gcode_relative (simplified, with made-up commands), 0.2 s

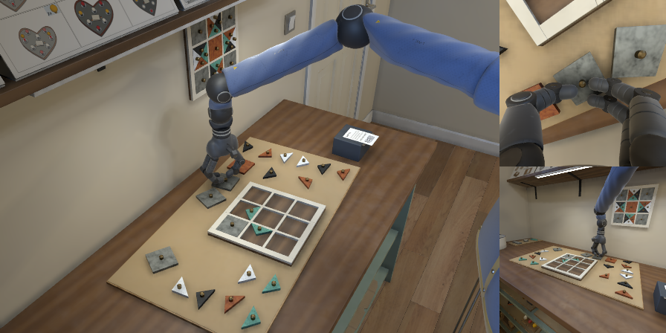R 913 -440 29, -1 0 -100, 68 73 -1, 16, tips 0 -20 159, 15 18 160, -15 19 160. Base. Camera 444 764 1004, 24 -77 -58, -96 -29 -1

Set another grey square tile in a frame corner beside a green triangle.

G91 G1 X-0.8 Y-0.5 Z-7.2 A0.0 B0.0 C0.0 S8.0
M100 (index) 0.0 -1.3 0.6
M100 (middle) 0.0 -1.7 0.1
